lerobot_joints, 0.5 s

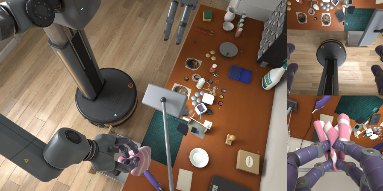R joints 27 115 -50 101 -40 40 37, 578 -535 1220, 53 24 -81, -42 91 0, 0, tips 22 -15 175, 22 3 174, -22 8 175, -22 -10 175. L joints 124 17 -103 73 -58 97 -35, 571 -60 1426, 0 0 -100, 0 -100 0, 151, tips 22 88 176, 22 -88 176, -22 -88 176, -22 88 176. Torso joints 826. Camera 663 -606 1947, -17 39 -91, 92 39 -1
{"right_j1.pos": 27.0, "right_j2.pos": 115.4, "right_j3.pos": -49.9, "right_j4.pos": 101.3, "right_j5.pos": -39.8, "right_j6.pos": 39.9, "right_j7.pos": 37.1, "right_grip.pos": 0, "right_thumb_x.pos": 22.1, "right_thumb_y.pos": -15.2, "right_thumb_z.pos": 174.9, "right_index_x.pos": 22.1, "right_index_y.pos": 2.8, "right_index_z.pos": 174.1, "right_middle_x.pos": -22.1, "right_middle_y.pos": 8.3, "right_middle_z.pos": 175.2, "right_ring_x.pos": -22.1, "right_ring_y.pos": -9.9, "right_ring_z.pos": 175.4, "left_j1.pos": 123.9, "left_j2.pos": 16.6, "left_j3.pos": -103.2, "left_j4.pos": 72.9, "left_j5.pos": -58.3, "left_j6.pos": 97.1, "left_j7.pos": -35.5, "left_grip.pos": 100, "left_thumb_x.pos": 22.1, "left_thumb_y.pos": 87.6, "left_thumb_z.pos": 175.9, "left_index_x.pos": 22.1, "left_index_y.pos": -87.6, "left_index_z.pos": 175.9, "left_middle_x.pos": -22.1, "left_middle_y.pos": -87.6, "left_middle_z.pos": 175.9, "left_ring_x.pos": -22.1, "left_ring_y.pos": 87.7, "left_ring_z.pos": 175.9, "t1.pos": 825.7}

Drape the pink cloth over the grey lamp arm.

{"right_j1.pos": 26.9, "right_j2.pos": 118.3, "right_j3.pos": -38.8, "right_j4.pos": 95.3, "right_j5.pos": -36.5, "right_j6.pos": 51.3, "right_j7.pos": 40.1, "right_grip.pos": 0, "right_thumb_x.pos": 22.1, "right_thumb_y.pos": 7.4, "right_thumb_z.pos": 164.0, "right_index_x.pos": 22.1, "right_index_y.pos": -28.0, "right_index_z.pos": 154.4, "right_middle_x.pos": -22.1, "right_middle_y.pos": -26.1, "right_middle_z.pos": 154.6, "right_ring_x.pos": -22.1, "right_ring_y.pos": 24.7, "right_ring_z.pos": 154.7, "left_j1.pos": 123.9, "left_j2.pos": 16.7, "left_j3.pos": -103.2, "left_j4.pos": 73.0, "left_j5.pos": -58.3, "left_j6.pos": 97.1, "left_j7.pos": -35.5, "left_grip.pos": 100, "left_thumb_x.pos": 22.1, "left_thumb_y.pos": 87.6, "left_thumb_z.pos": 175.9, "left_index_x.pos": 22.1, "left_index_y.pos": -87.6, "left_index_z.pos": 175.9, "left_middle_x.pos": -22.1, "left_middle_y.pos": -87.6, "left_middle_z.pos": 175.9, "left_ring_x.pos": -22.1, "left_ring_y.pos": 87.7, "left_ring_z.pos": 175.9, "t1.pos": 825.7}
